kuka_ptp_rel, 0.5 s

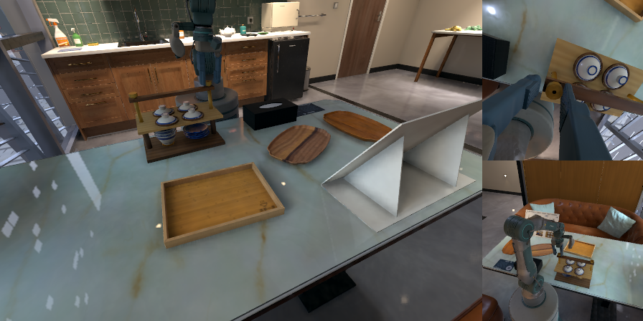R joints 35 -7 130 -7 55 168, 291 -209 972, -3 -10 -99, -33 -94 10, 37. Torso joints 56. Base. Camera 988 -703 1187, -60 57 -56, 71 71 -3

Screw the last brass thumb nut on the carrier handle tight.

PTP_REL {A1 1.26, A2 -0.60, A3 0.33, A4 3.17, A5 -3.27, A6 -50.63}
